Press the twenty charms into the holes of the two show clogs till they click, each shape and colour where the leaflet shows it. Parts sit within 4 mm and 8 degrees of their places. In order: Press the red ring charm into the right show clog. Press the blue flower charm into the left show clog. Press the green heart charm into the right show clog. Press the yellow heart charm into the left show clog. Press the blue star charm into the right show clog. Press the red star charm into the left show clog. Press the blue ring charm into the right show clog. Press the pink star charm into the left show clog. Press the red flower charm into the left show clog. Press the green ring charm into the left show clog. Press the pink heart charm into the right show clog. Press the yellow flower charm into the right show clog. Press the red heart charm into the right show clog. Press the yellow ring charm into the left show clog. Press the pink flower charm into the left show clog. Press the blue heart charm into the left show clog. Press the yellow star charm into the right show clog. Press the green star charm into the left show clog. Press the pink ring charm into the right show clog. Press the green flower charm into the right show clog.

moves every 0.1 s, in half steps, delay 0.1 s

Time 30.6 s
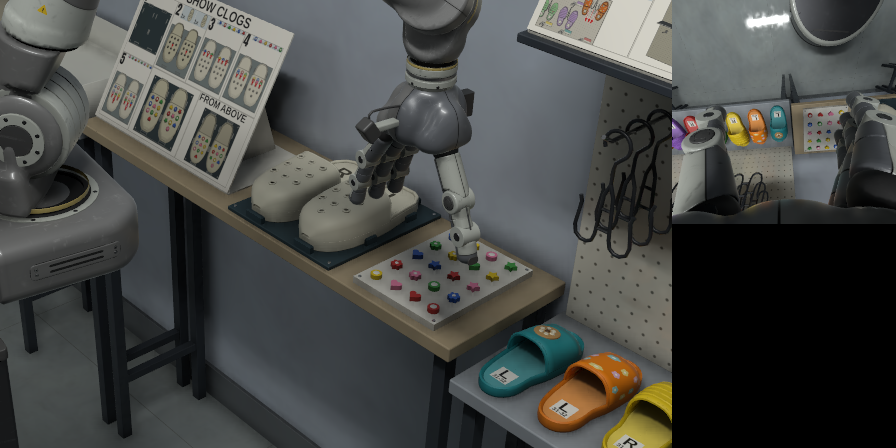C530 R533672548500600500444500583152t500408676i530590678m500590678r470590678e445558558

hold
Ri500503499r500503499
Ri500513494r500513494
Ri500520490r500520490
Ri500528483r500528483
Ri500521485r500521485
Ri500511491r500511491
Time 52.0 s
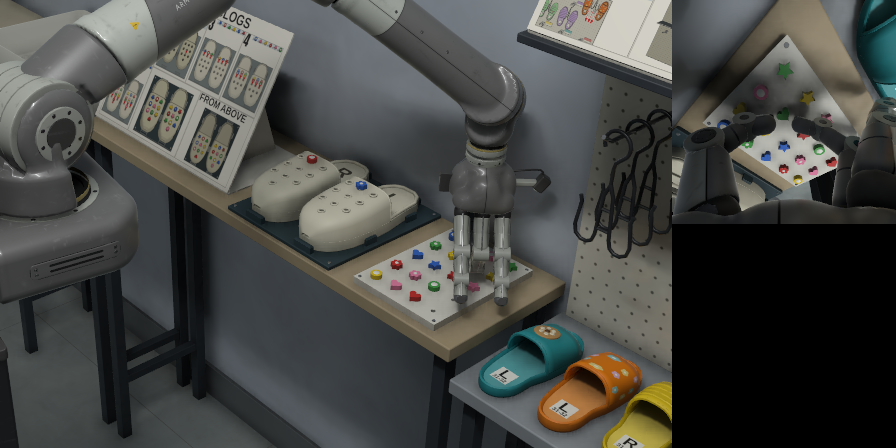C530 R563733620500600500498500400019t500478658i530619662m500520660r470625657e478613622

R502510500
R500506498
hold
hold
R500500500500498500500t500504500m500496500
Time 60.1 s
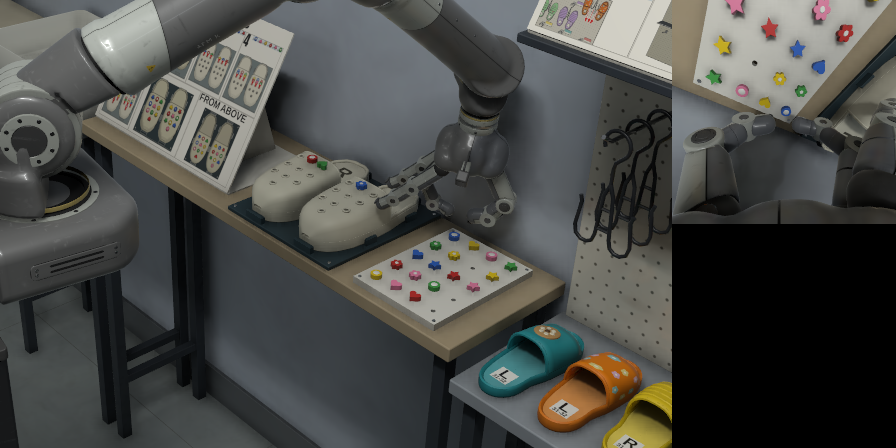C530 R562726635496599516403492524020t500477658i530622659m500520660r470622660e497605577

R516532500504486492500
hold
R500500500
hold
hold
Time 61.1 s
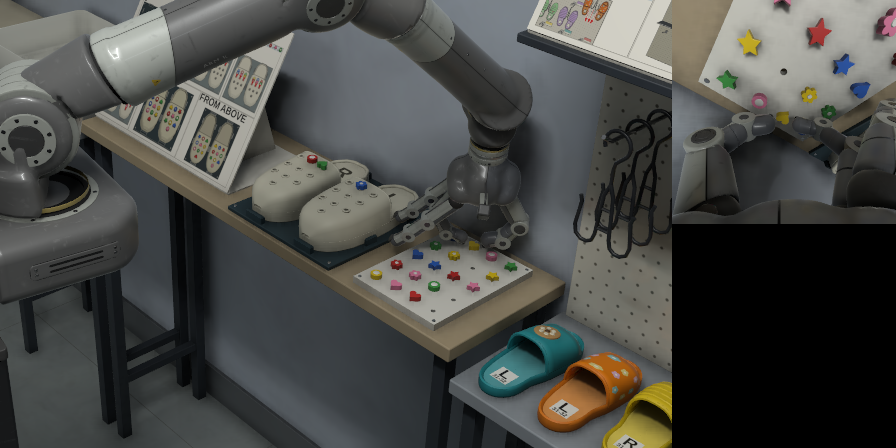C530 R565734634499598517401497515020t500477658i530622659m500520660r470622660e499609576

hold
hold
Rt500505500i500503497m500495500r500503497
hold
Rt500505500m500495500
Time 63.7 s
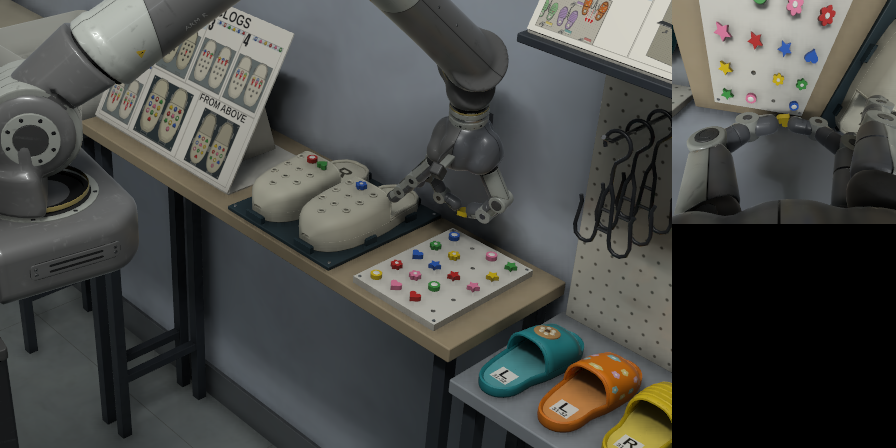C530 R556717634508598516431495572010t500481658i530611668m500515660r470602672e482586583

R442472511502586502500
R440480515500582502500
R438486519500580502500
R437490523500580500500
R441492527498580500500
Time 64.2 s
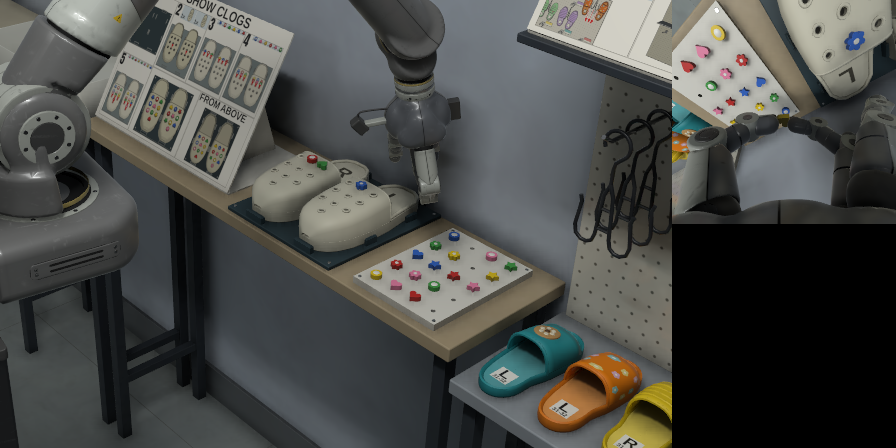C530 R540711638517598507505492600010t500481658i530611668m500515660r470600673e463576598

R443496533498582502500
R445500537498584502500
R447502541498588502500e442522579
R449506547496596502500e446534581
R453508549496600502500
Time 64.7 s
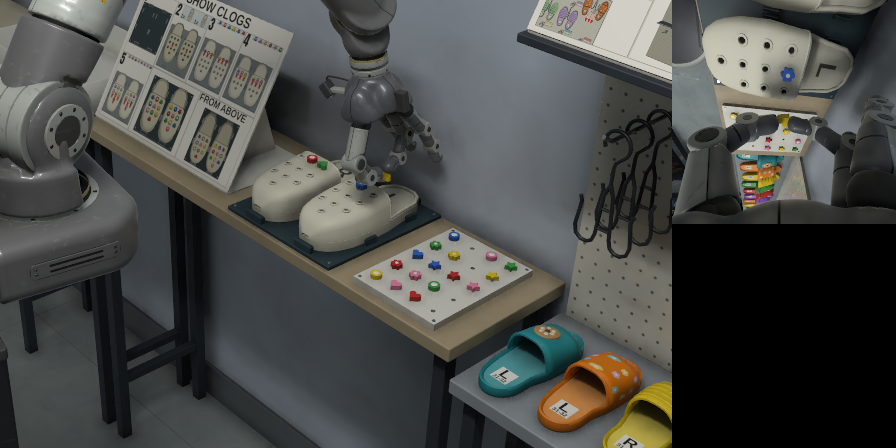C530 R524710647515599492577493563010t500481658i530611668m500515660r470600673e447580618

R459510545498594502500
R467512539498582502500
R475514531498568502500
R484514522500550502500
R492508510500524502500
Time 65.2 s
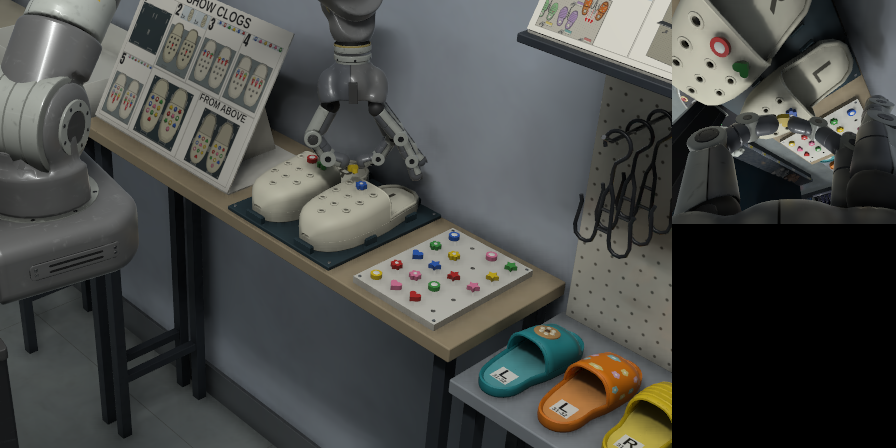C530 R515713658503598482599495489010t500481658i530611668m500515660r470600673e442589630

hold
hold
R500508500502494500500
R502518500502490500500
R502520500500492500500
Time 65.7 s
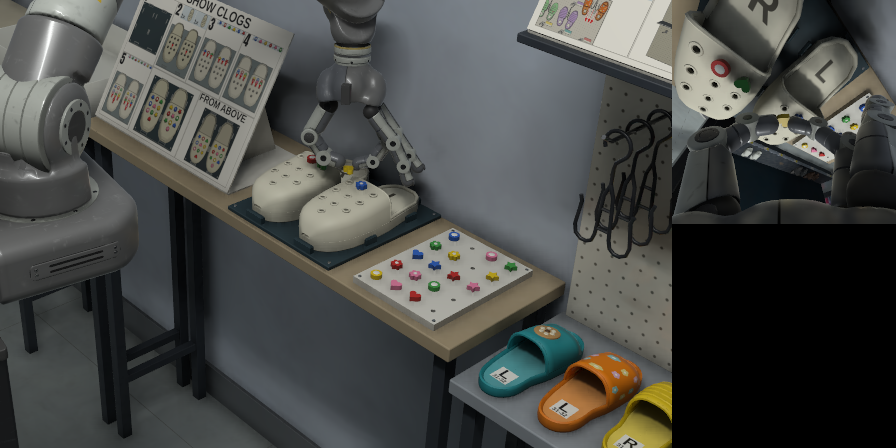C530 R514715659502598482599496486010t500481658i530611668m500515660r470600673e443591631

R500518500
hold
hold
R500500500
hold
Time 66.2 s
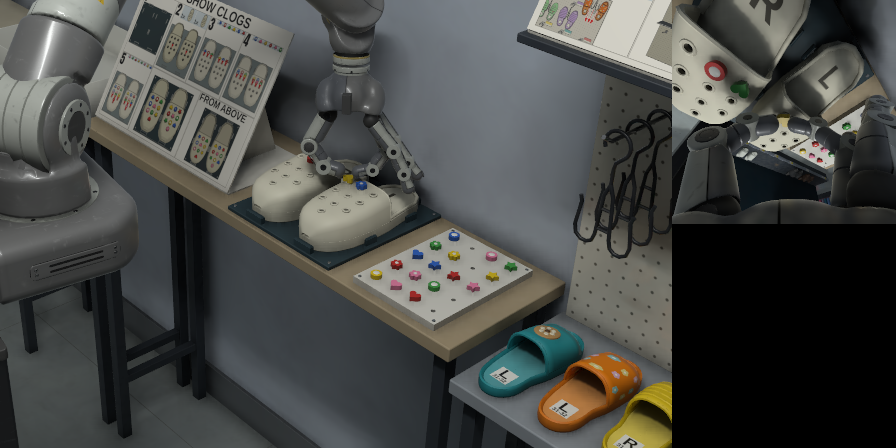C530 R514718659502598482599496488010t500481658i530611668m500515660r470600673e443592631

Rt500504498m500494497r500501500
R500504500500494500500t500506497i500501499m500490495
R500510500500490500500t500508496i500499500m500487494r500498501
R500512500i500499501m500487493r500496502
R500516500r500495502
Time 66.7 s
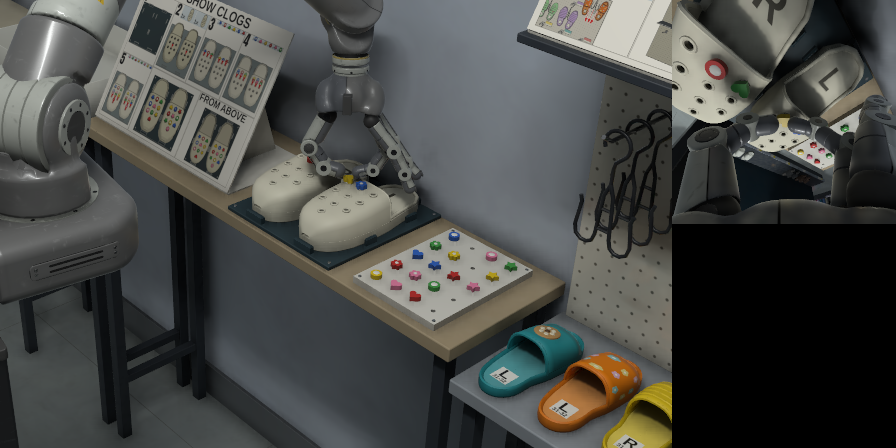C530 R514719659503598483600496492010t500481658i530607671m500515659r470600674e444592631

R500518500i500502499r500496502
R500518500m500487494
R500518500
hold
hold
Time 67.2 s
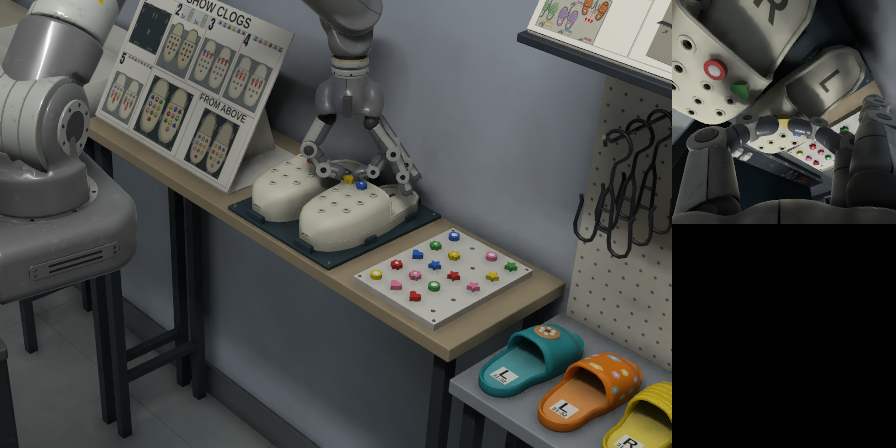C530 R514719659503598483600496492010t500481657i530608670m500515659r470595676e444592632

hold
R500510498t500504499m500493498
R500506498t500501500m500499500
R500502500t500498500m500501500
R500496500
R500490500m500501500
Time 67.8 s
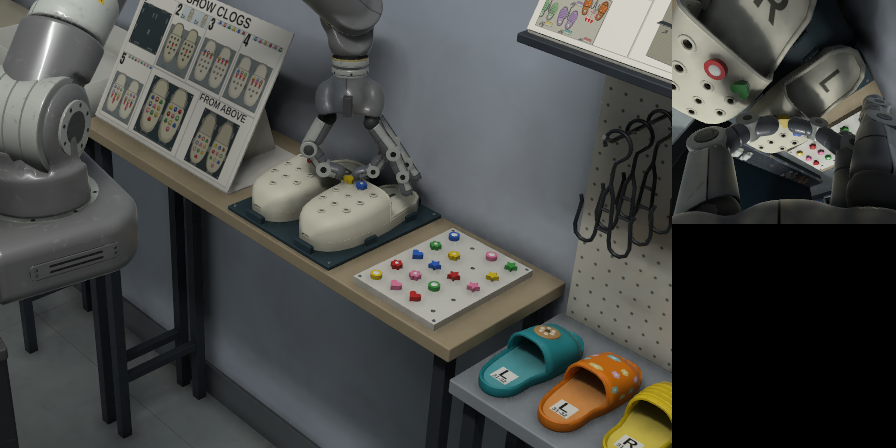C530 R514719659503598483600496493011t500481657i530608670m500515659r470595676e444592631

R500482496500496500500i500503498m500502500r500505497
R504476478502482500500t500498501i500509494m500504501r500516491
R513474458506464502500t500498501i500508494m500504501r500520488
R527486441506450502500t500498501r500519488
R541504433508440502500i500505496r500514490
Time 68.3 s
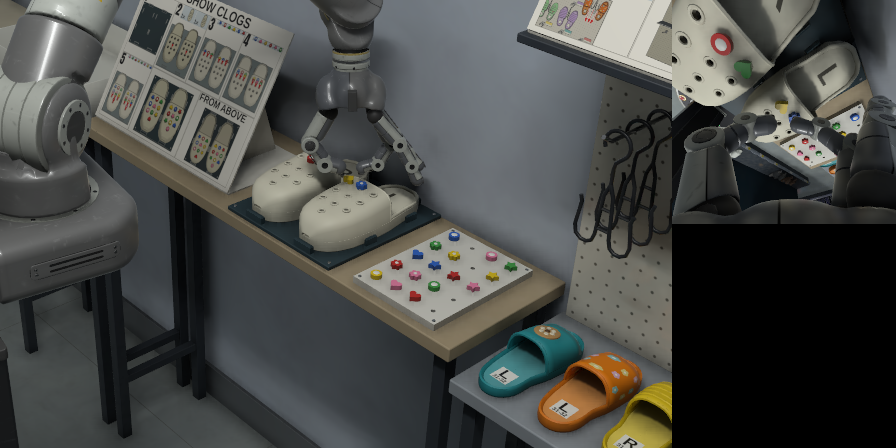C530 R516714653505599486599496512017t500478657i530614666m500519660r470612667e446584623

R552520429508434504500i500505496m500501500r500509493
R560528425506430506500i500505496r500506495
R564536425506430508500i500505496
R566540429506434508500i500505496
R567542433506436506500i500505496
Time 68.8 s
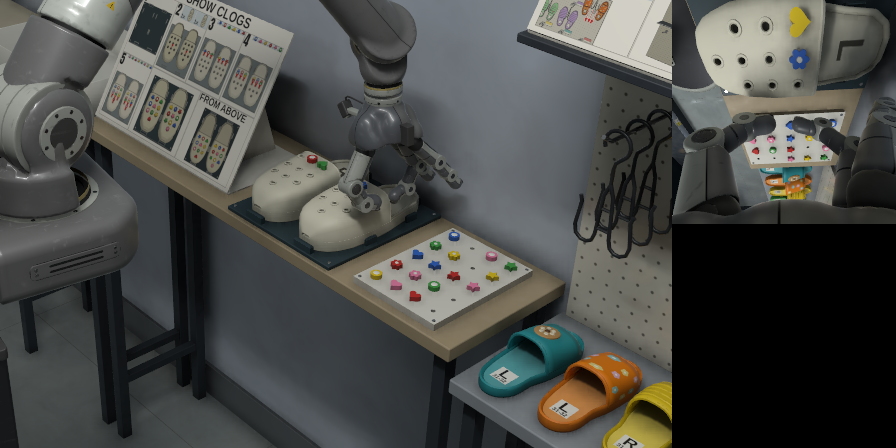C530 R532721633505600496571499570019t500478658i530619662m500520660r470624657e466583606

R567544439506438506500i500505495
R561540451504448506500
R553534463502460506500
R534522481500476504500e532528487
R514508492500490500500e510512500
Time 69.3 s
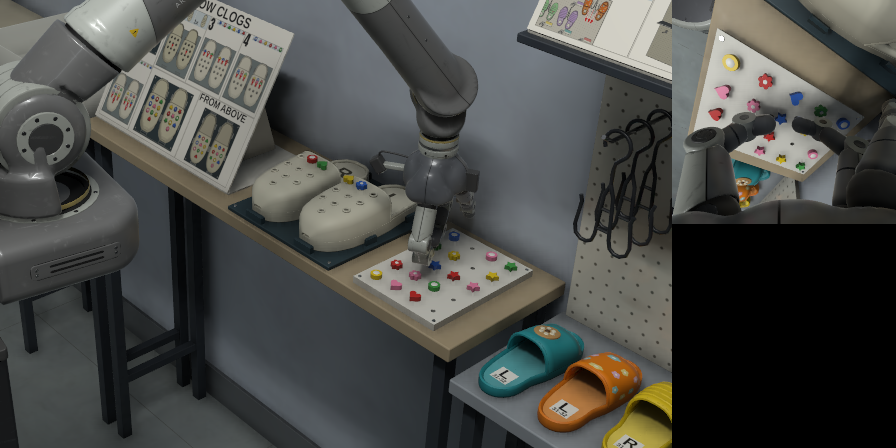C530 R548732619499600500530500595019t500478658i530624657m500520660r470624657e483593595

hold
hold
R498506500500504500500
R498512502500506500500
R498514502
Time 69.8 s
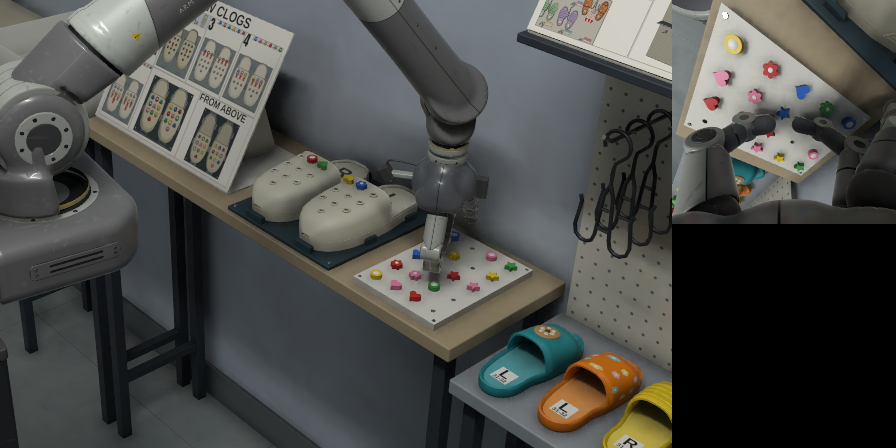C530 R549733619500600500529500596019t500478658i530625657m500520660r470624657e484594595

R500510500
R500506500
hold
Rt500504500m500496500
Rt500505500m500495500
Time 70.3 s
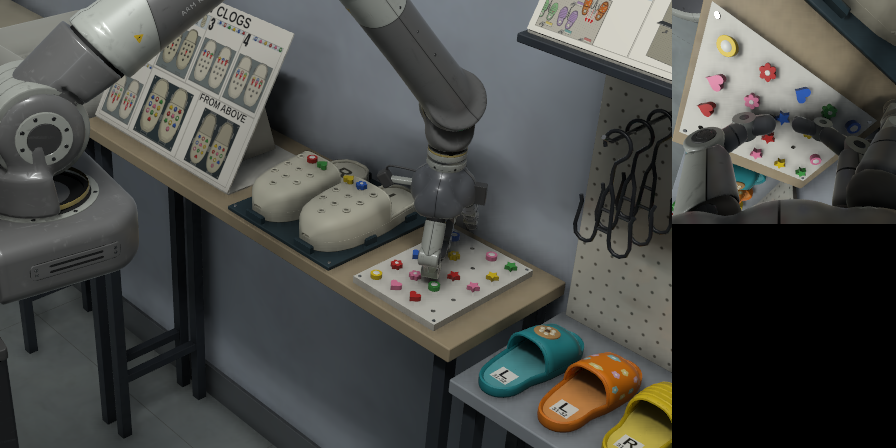C530 R549735619500600500530500595019t500478658i530625657m500520660r470624657e484595595

hold
Rt500501500m500495500
Rt500500499i500500501m500499499
Rt500502498i500496504m500496498r500496504
Ri500493506m500496497r500493506
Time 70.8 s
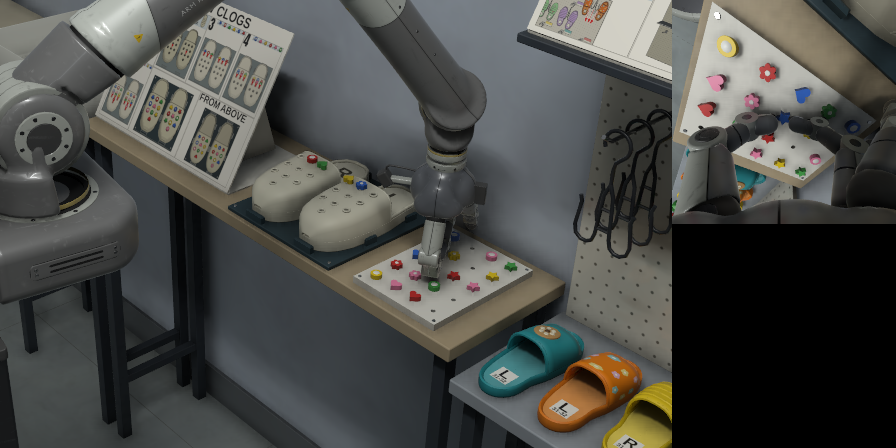C530 R549735619500600501530500595013t500480658i530625657m500516660r470624657e484595595

Rt500503499i500493506m500495498r500493506
Ri500492506r500492506
Rt500503498i500492506r500492506
Ri500492506r500492506
Ri500492505r500492505
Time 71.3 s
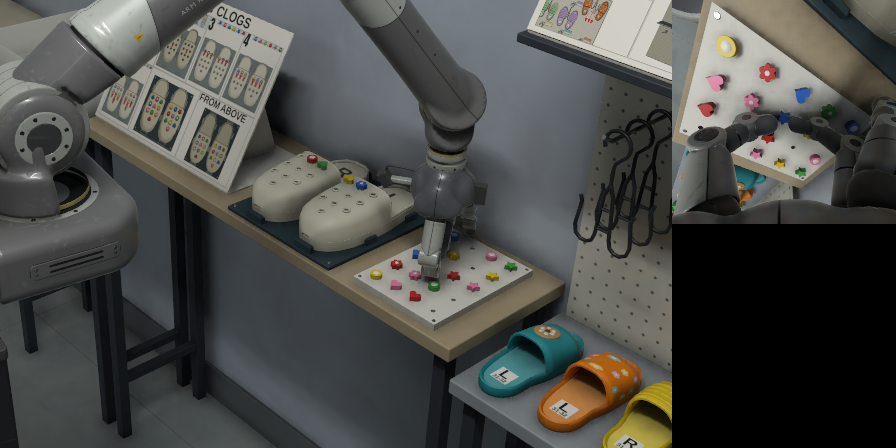C530 R549735619500600501530500595013t500480658i530613666m500516660r470614666e484595595

R500494498i500492505r500494504
R500486498
R500476500498502500500i500494503r500494503
R498466504498504500500
R484464514500524500500i500496502r500496502
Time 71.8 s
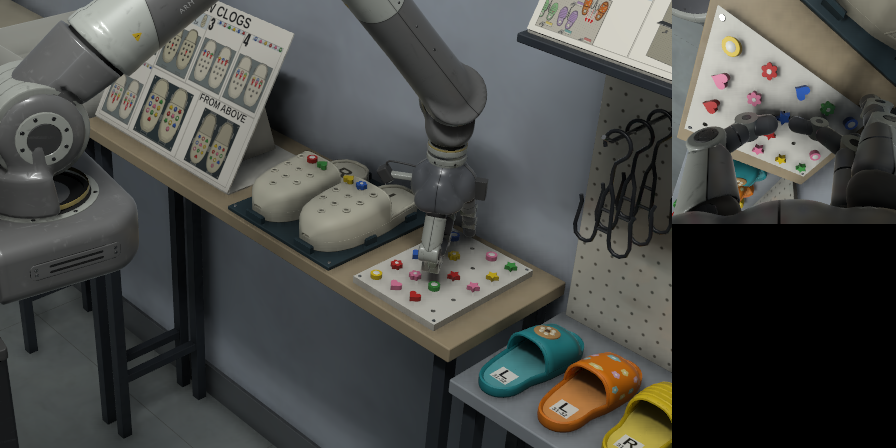C530 R549731619500600500531500595013t500480658i530603672m500516660r470605671e482592595

R469464523500546500500r500496502
R453464535500568500500
R445464545500582500500
R439466551500590502500
R435468557500594502500
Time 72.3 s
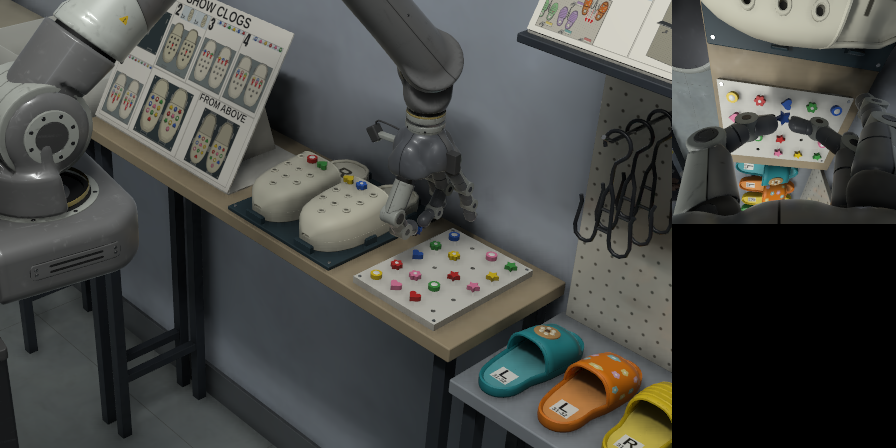C530 R537721628501600501578499562013t500480658i530600674m500516660r470601673e467583604

R435470559500592500500
R435474561500592500500
R435476565500592502500
R434482569500590502500e427502552
R436484573500590502500
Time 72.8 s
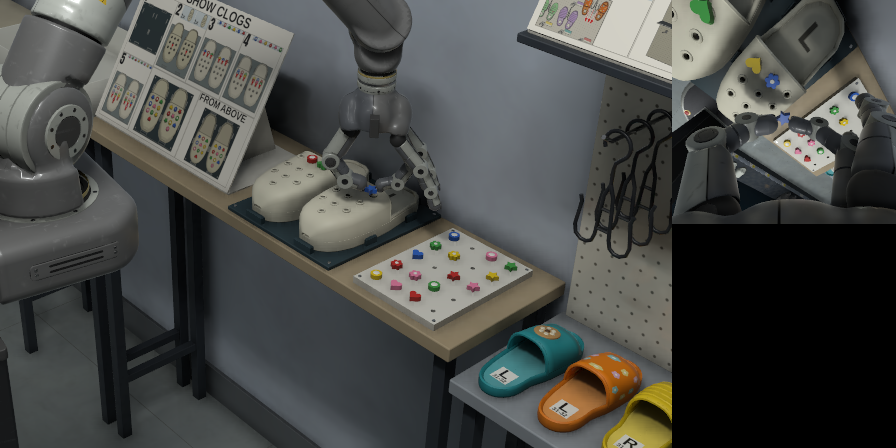C530 R519713645501600501597500477013t500480658i530600674m500516660r470601673e447580618

R438488573500590500500
R444492573500590500500
R446496573500592500500
R448500573500594500500
R453502569500592500500
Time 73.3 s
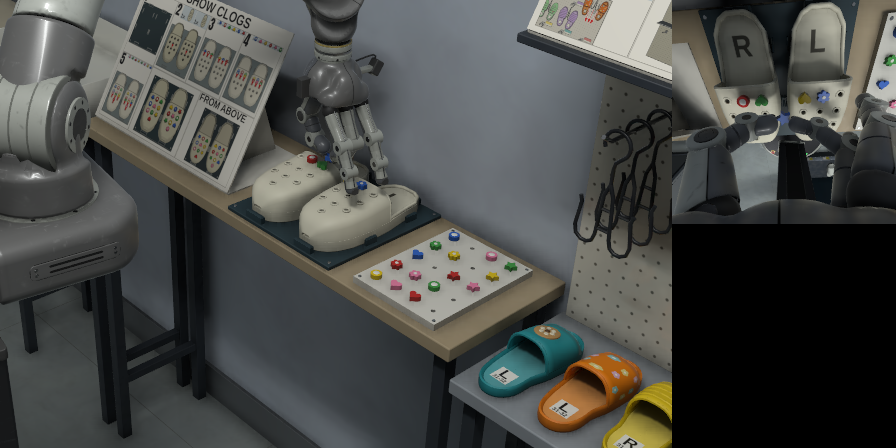C530 R503711666501600500543500410013t500480658i530600674m500516660r470601673e428586631

R457506565500590500500
R465510555502578500500
R473514543502562500500
R485510526502538500500
R496504510500514500500
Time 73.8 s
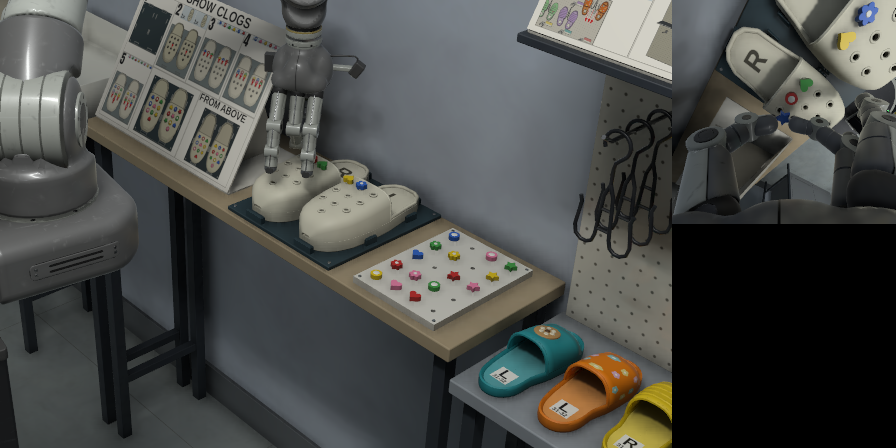C530 R493713680501600500475500403013t500480658i530600674m500516660r470601673e417595640

hold
hold
R502512496502496500500
R504524494
R504524496500498500500
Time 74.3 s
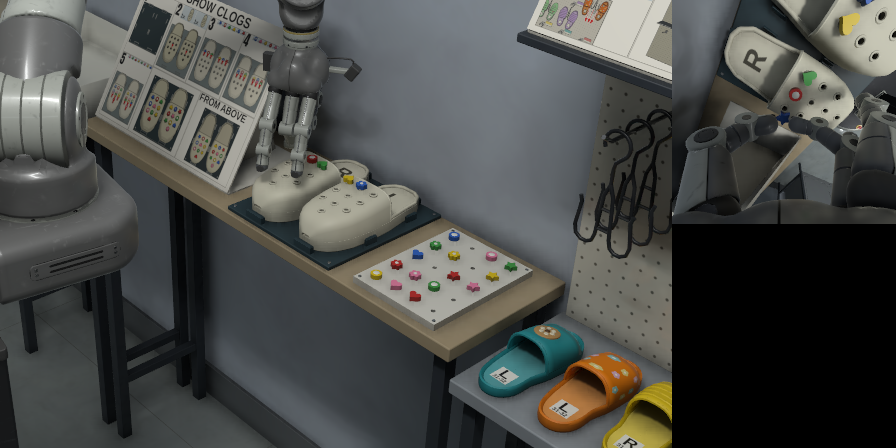C530 R493715681501600500470500405013t500480658i530600674m500516660r470601673e417597641

R500518500
R498510500
hold
hold
Rt500505498i500501499m500492496r500501500
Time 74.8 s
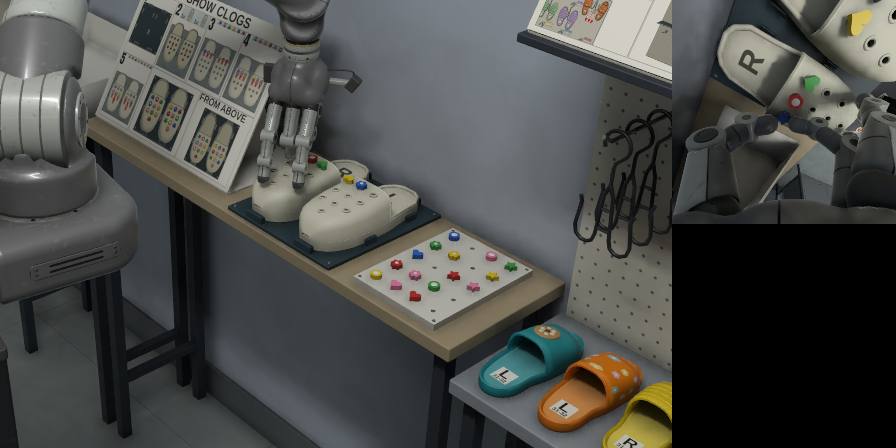C530 R493718681501600500471500404013t500480658i530600674m500516660r470601673e418598642

R500502500t500508496i500500499m500487493r500499500
Ri500498501r500497501
Rt500509496i500496502m500486493r500496502
Rr500496502
Ri500497502
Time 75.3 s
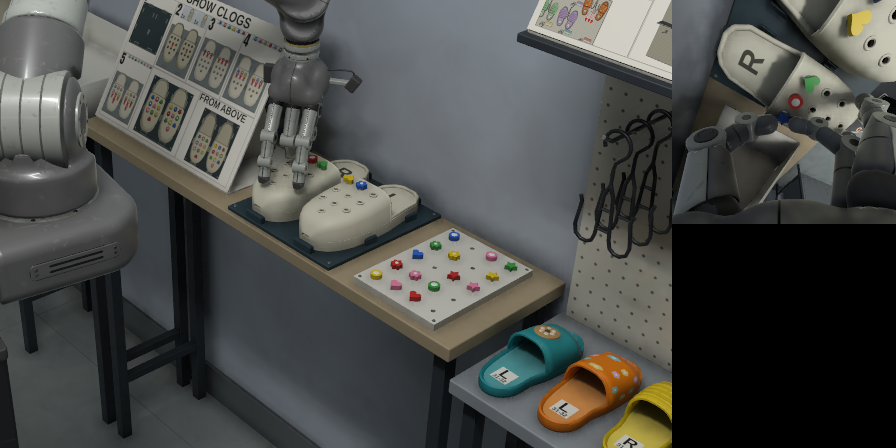C530 R493719681501600500471500404012t500480658i530598675m500516660r470598675e418598642

Ri500498501
hold
hold
R500506500500496500500
R500510500500492500500
R500514498
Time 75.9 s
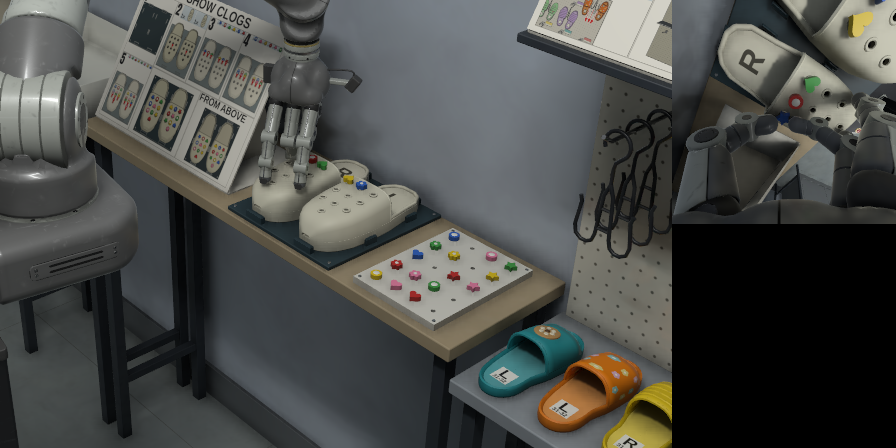C530 R493719681501600500473500404012t500480658i530596676m500516660r470596676e418598642

R500518498
R500520500
R500520500
R500520498
hold
hold
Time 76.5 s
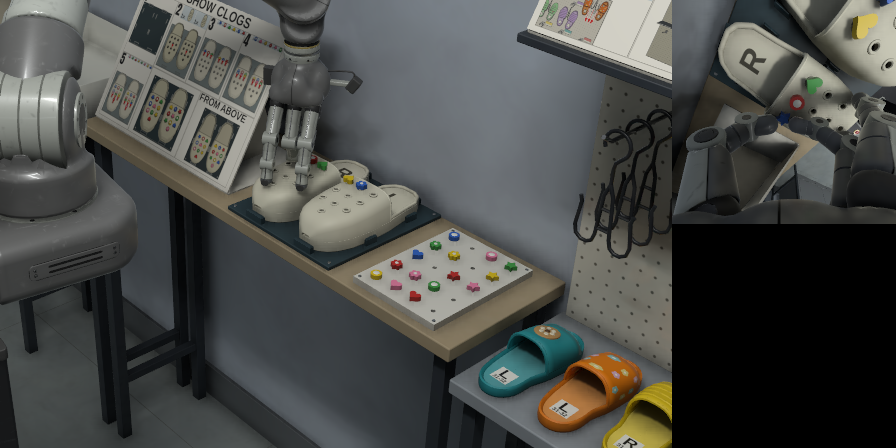C530 R493719681501600500474500403013t500480658i530596676m500516659r470596675e419598642

R500512498t500507497m500489496
R500508498t500502499m500496499
R500504498t500499500m500501500r500501500
R500498498t500498500r500501500
R500490500r500500499
R504480496t500499500r500499500
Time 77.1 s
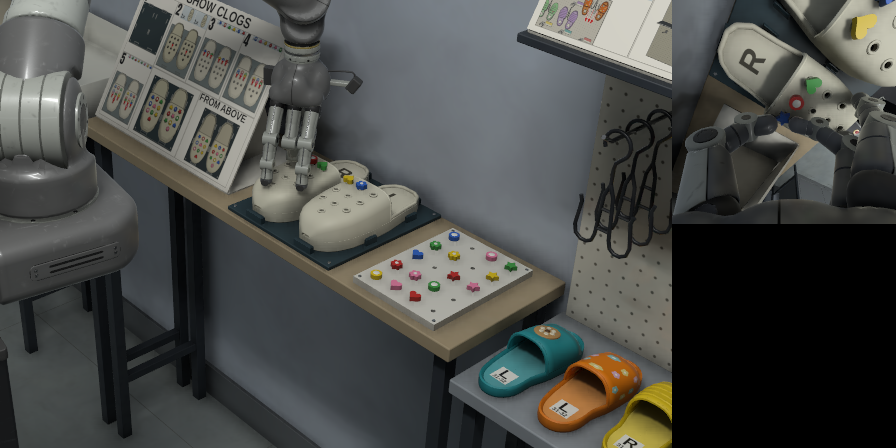C530 R493719681501600500474500403014t500479658i530596676m500516659r470597675e418598642

R522470480500494500500t500499500i500512494m500504500r500511494
R545466463502490502500t500499500i500520489r500516491
R563472443502486502500i500520488r500520488
R574486426500482500500i500515489r500517488
R580498416500478500500i500510492r500512491e562488479
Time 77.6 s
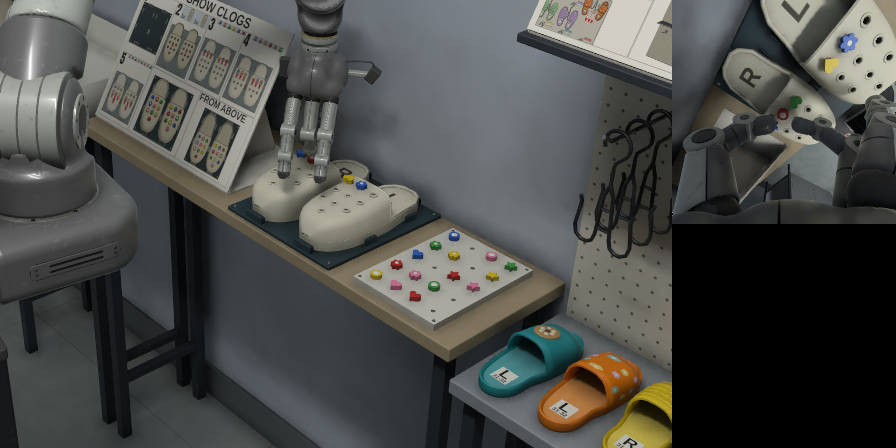C530 R502712673500600501481501402019t500478658i530613666m500520659r470611667e425592637

R584508408500474500500i500507494r500507494e573492476
R586516404502472500500r500504497e581498472
R584522402502472500500i500502498
R584530404500472500500r500501499
R582536406500470500500i500501499
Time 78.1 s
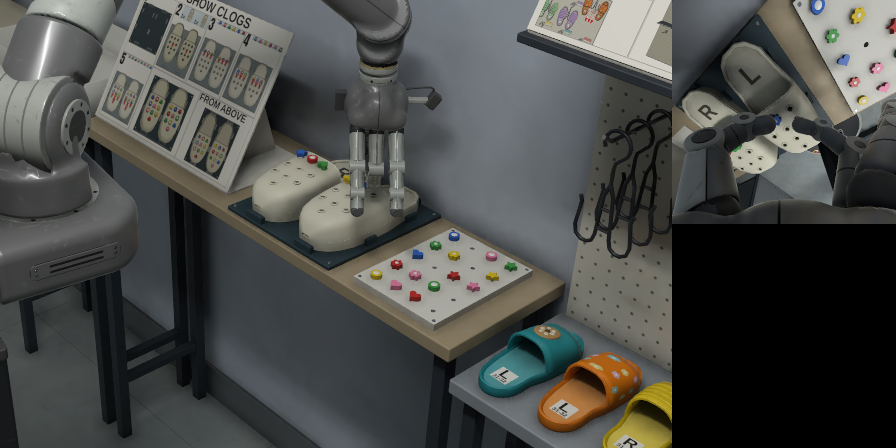C530 R527716645499600502509502400020t500478658i530624658m500520660r470625657e450592628

R580540408500470500500
R576542410500474498500
R568544417500476498500
R562542425498478498500
R551536439498482498500
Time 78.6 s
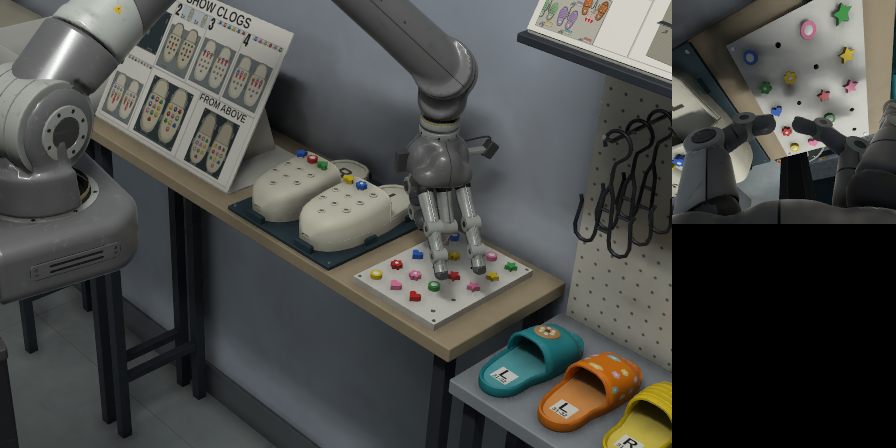C530 R548727620499600501535501406020t500478658i530624657m500520660r470624657e472600618

R537528453500488498500
R521516474500494498500
hold
hold
hold
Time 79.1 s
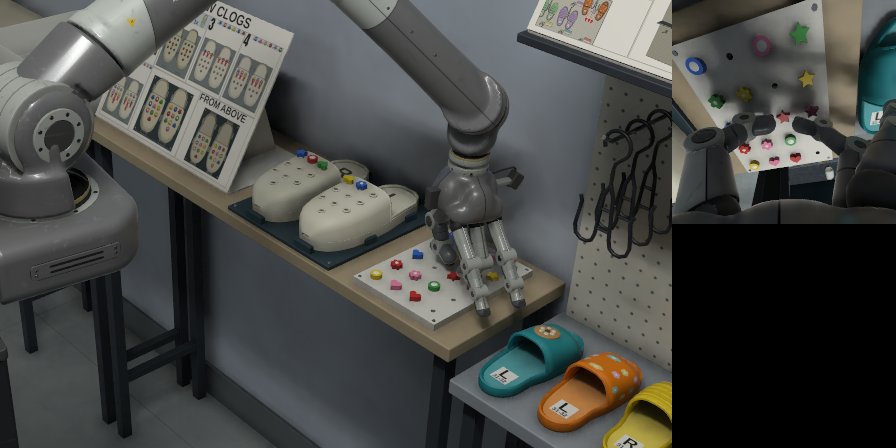C530 R555733612499600500543501410020t500478658i530624657m500520660r470624657e478603615

R498506496
R498510496500502498500
R498512498
R498510500
R500508500
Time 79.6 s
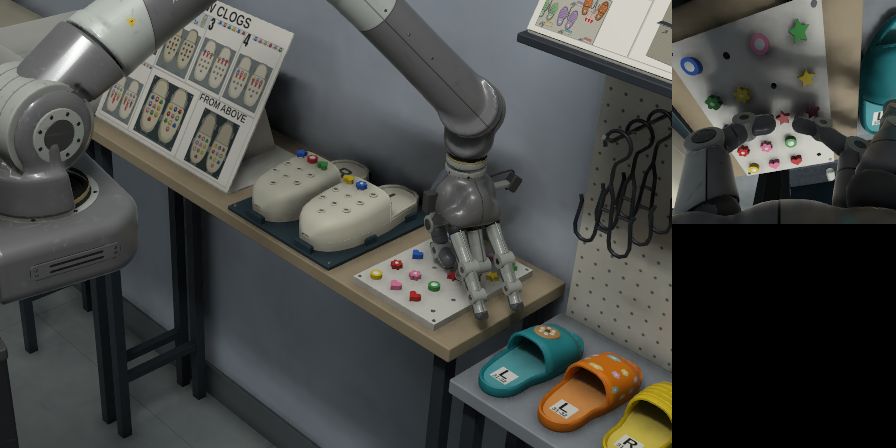C530 R555734612500600500542500409020t500478658i530624657m500520660r470624657e478603615

hold
hold
Rt500504500m500497501
Rt500505500m500496500
Rm500496500
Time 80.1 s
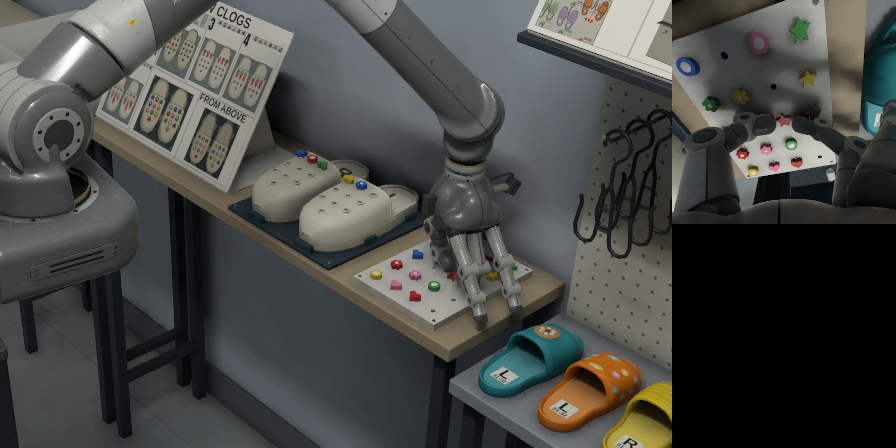C530 R555735612500600500542500409017t500479658i530624657m500519660r470624657e478604615

Rt500501500m500495500
Rt500499500m500500501
Rt500501499i500498502m500498499r500498502
Rt500502498i500493506m500496497r500494505
Ri500493506r500493506
Rt500503498i500492506m500496498r500492506
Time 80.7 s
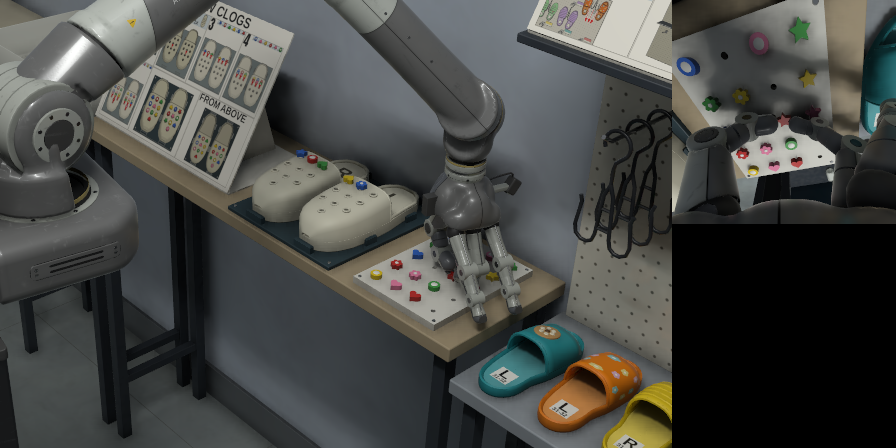C530 R555735612500600500542500409012t500480658i530619661m500516659r470620661e478604615

Rt500504499i500492506r500492506
Ri500492506r500492506
R500498500i500492505r500492505
R500492500i500492505r500492505
R500486500i500493504r500492505
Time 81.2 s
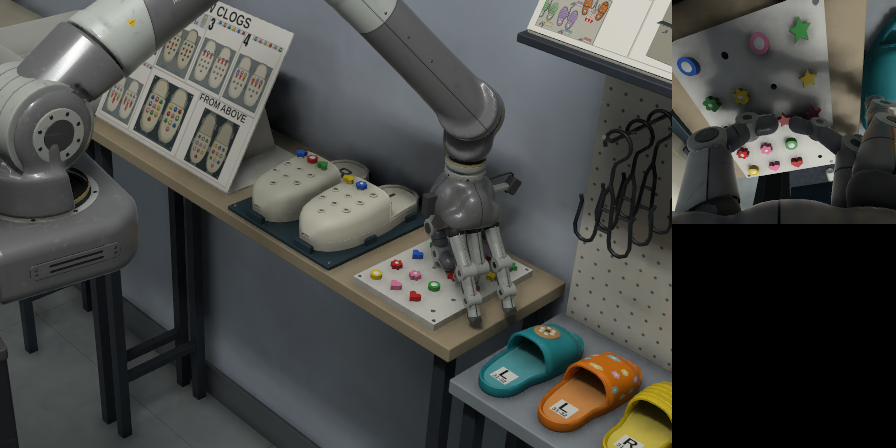C530 R555735612500600500542500409012t500481658i530607670m500516660r470608669e478604615

R500476498i500493504r500493504
R496468502500502500500
R482462522500510500500
R463462541500520500500
R451462559500528500500
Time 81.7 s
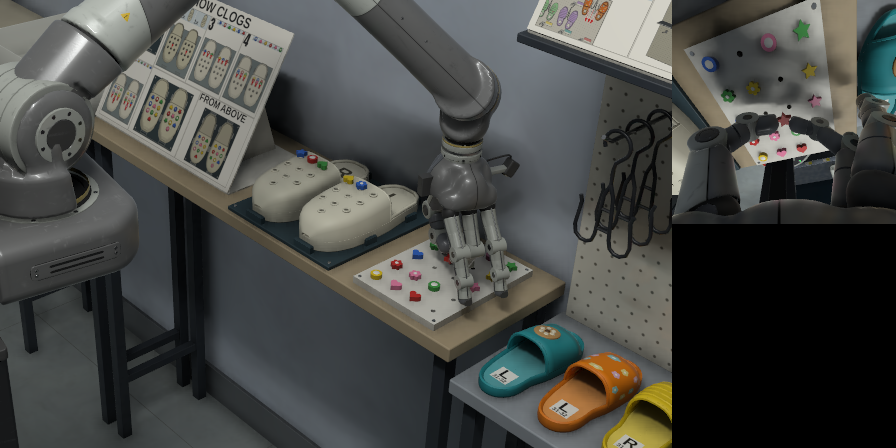C530 R552727615501600500537500407012t500481658i530601673m500516660r470601673e474599616

R440464571500534502500
R432464579498538502500
R430468581498540500500
R432472579500540500500e423492542
R436476573500536502500
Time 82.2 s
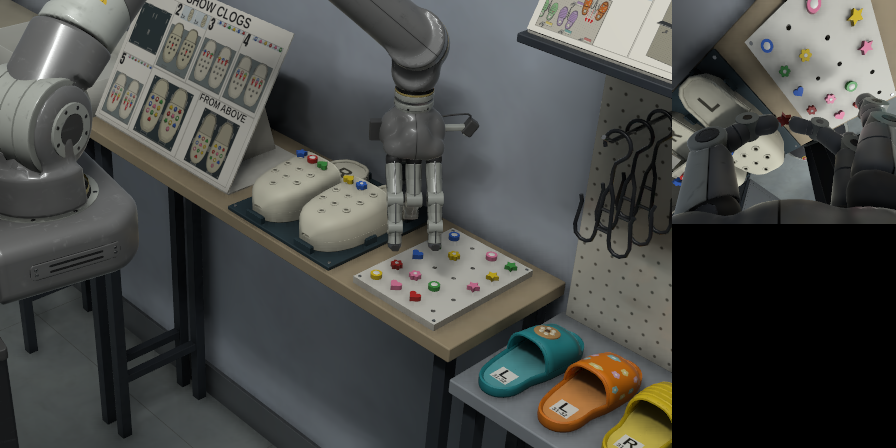C530 R533716637501600500498500400012t500481658i530601674m500516660r470601673e450592628

R447482563500530502500
R457490551500524502500
R477496528500512500500
R494498508
hold
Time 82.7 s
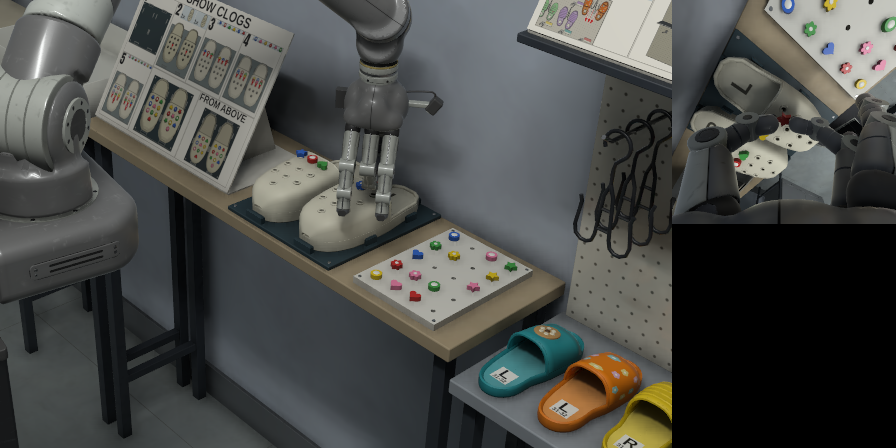C530 R523713648501600500481500402012t500481658i530601674m500516660r470601673e440592633

R500500500500500502500
hold
hold
R504512498
R506524500
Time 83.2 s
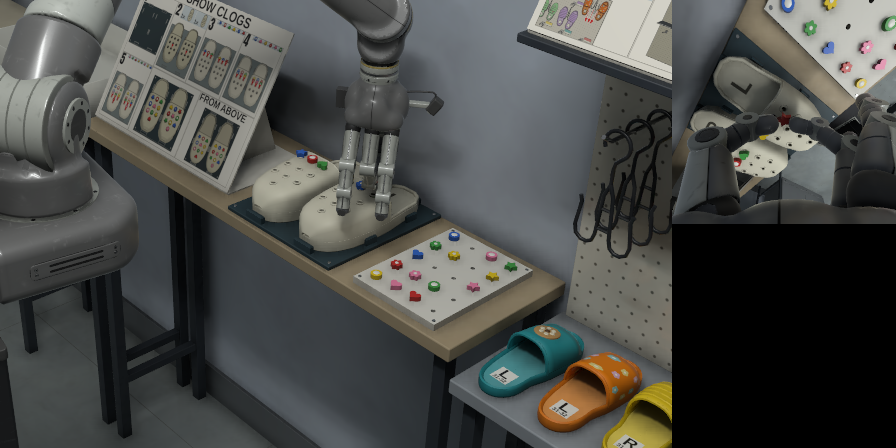C530 R523714648500600500481500402012t500481658i530601674m500516660r470601673e441592633

R504524502
R500518500
hold
R500502500
hold
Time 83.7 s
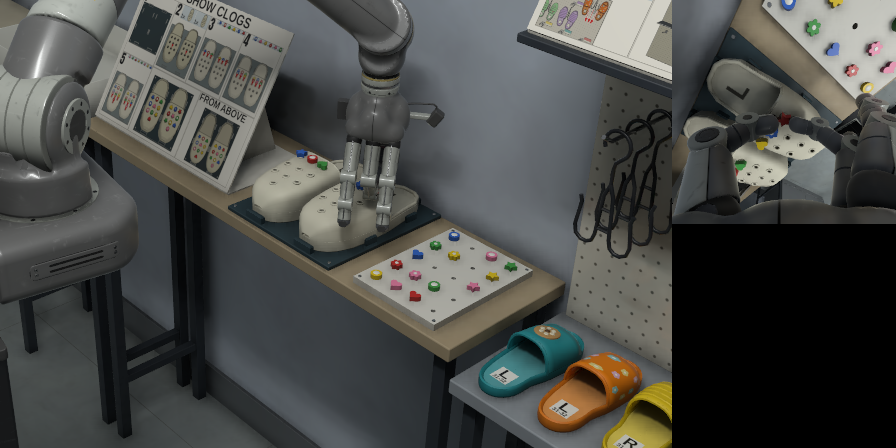C530 R524719648500600500481500402012t500481658i530601674m500516660r470601673e443595635

hold
R500506500t500505497i500501499m500492497
R500510500t500508495i500499500m500488494
R500514500i500497501m500487494r500497502
R500518500i500496502r500495502
R500520500500500500500i500496502r500495502
R500520500
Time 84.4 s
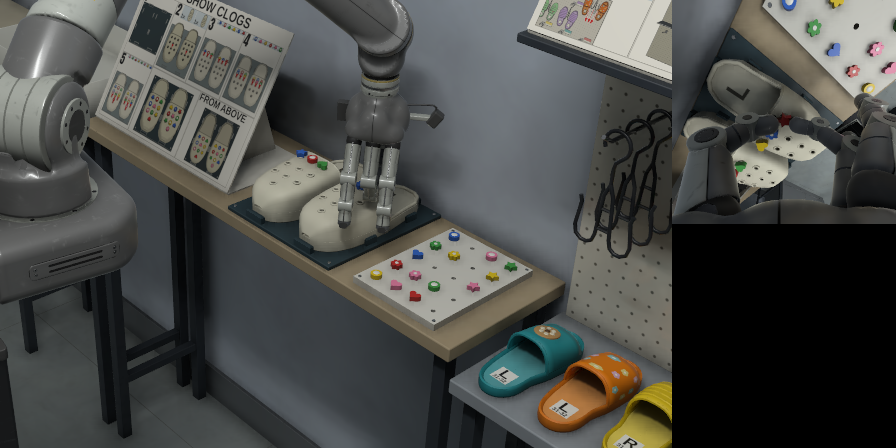C530 R524719648500600500481500402013t500481657i530598675m500517659r470597675e443596635

hold
hold
R500512500t500506498m500489496r500499501
R500508500t500502499m500496499r500499500
R500504500t500499500m500500501r500500499
R500498500m500500501r500501500
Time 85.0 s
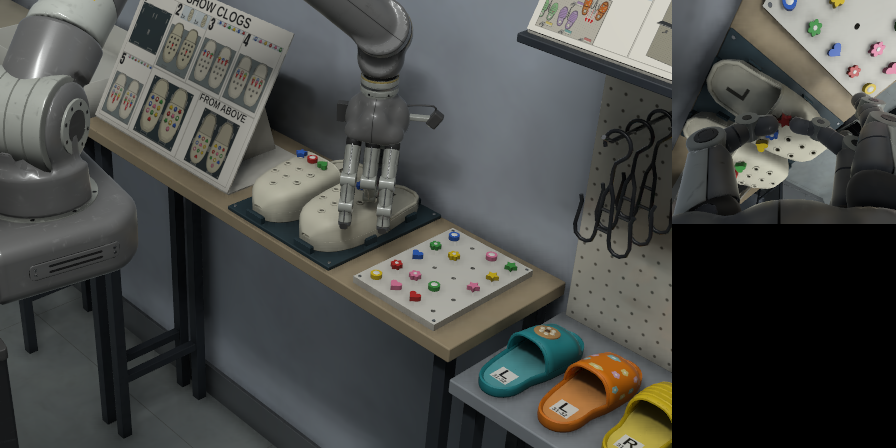C530 R524719648501600500481500402013t500481656i530596675m500517658r470595676e443595635

R500490500m500500501r500501500
R504484498m500501500
R524484495498498494500t500498501i500511494m500502500r500510495
R546490491496494488500i500517491m500503500r500519489
R558506487494490484500t500498501i500517490r500520488
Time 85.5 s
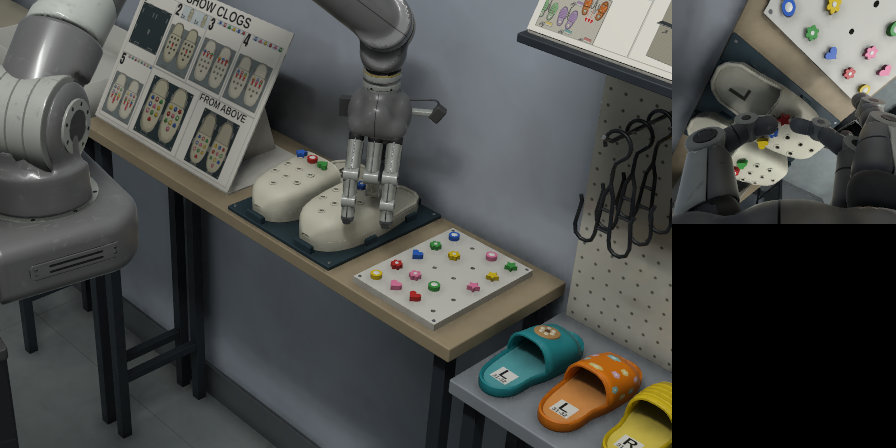C530 R528716648504600499482500402015t500480657i530601673m500518659r470601673e443595634

R566522485494488480500t500498501i500515490m500502501r500517488
R570532486495486476500i500513490r500511491
R570540486495486474500r500507494
R566544487497486474500r500504497
R562542487497486476500i500503498
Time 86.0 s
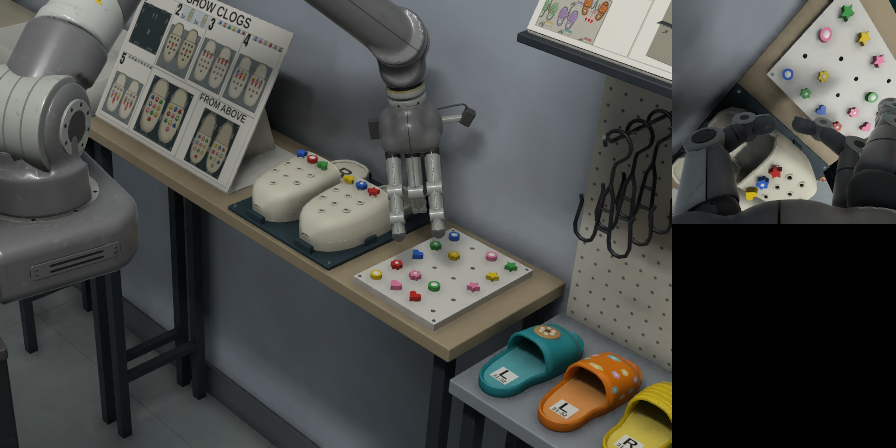C530 R547724644523597495494497400020t500478658i530623659m500520660r470623658e449604638

R552538487498488478500
R540532491498492482500
R522516494500496488500
R506506498
R500500498i500502498r500500499
